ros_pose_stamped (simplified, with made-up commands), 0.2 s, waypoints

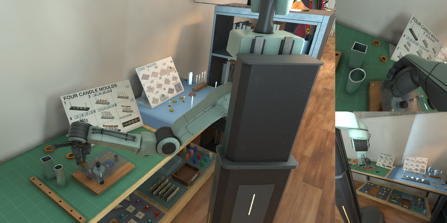R 93 691 80, 0 1 -100, 97 25 0, 10, tips 32 48 145, 31 77 150, 8 77 150, -13 48 77. Base. Camera -801 358 821, 88 -5 -47, -4 -100 3
pose: {position: {x: 0.0935, y: 0.6908, z: 0.0796}, orientation: {x: -0.613, y: -0.790, z: -0.004, w: 0.003}}
gripper: {position: 0.0105}
thumb: {thumb_x: 0.0319, thumb_y: 0.0476, thumb_z: 0.1448}
index: {index_x: 0.0308, index_y: 0.0770, index_z: 0.1497}
middle: {middle_x: 0.0078, middle_y: 0.0772, middle_z: 0.1496}
ring: {ring_x: -0.0134, ring_y: 0.0477, ring_z: 0.0767}
base: {forward: 0.0000, left: 0.0000, turn_left: 0.000}

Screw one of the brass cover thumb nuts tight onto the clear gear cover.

pose: {position: {x: 0.0915, y: 0.6862, z: 0.0744}, orientation: {x: -0.500, y: -0.866, z: -0.001, w: 0.000}}
gripper: {position: 0.0387}
thumb: {thumb_x: 0.0149, thumb_y: 0.0205, thumb_z: 0.1498}
index: {index_x: 0.0311, index_y: 0.0784, index_z: 0.1502}
middle: {middle_x: 0.0079, middle_y: 0.0810, middle_z: 0.1497}
ring: {ring_x: -0.0134, ring_y: 0.0484, ring_z: 0.0797}
base: {forward: -0.0001, left: 0.0000, turn_left: 0.000}
